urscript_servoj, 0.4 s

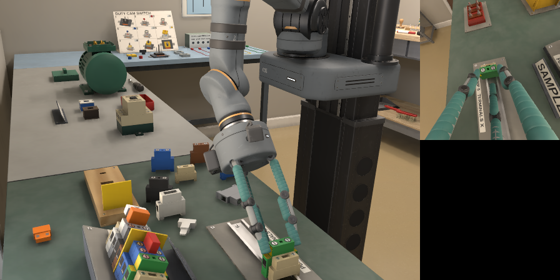R joints -52 21 57 118 104 48 -36, 430 489 50, 1 70 -72, 87 35 35, 47. Torso joints 766. Base. Camera 756 975 437, -37 -86 -35, -92 40 1
servoj([-0.9039, 0.3681, 0.9984, 2.0535, 1.8116, 0.8449, -0.6314])
rq_move(161)
set_torso([0.766])
set_base([0.000, 0.000, 0.0000])

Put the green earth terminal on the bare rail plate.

servoj([-0.9069, 0.3540, 1.0263, 2.0175, 1.8235, 0.7993, -0.5950])
rq_move(188)
set_torso([0.764])
set_base([0.000, 0.000, -0.0001])
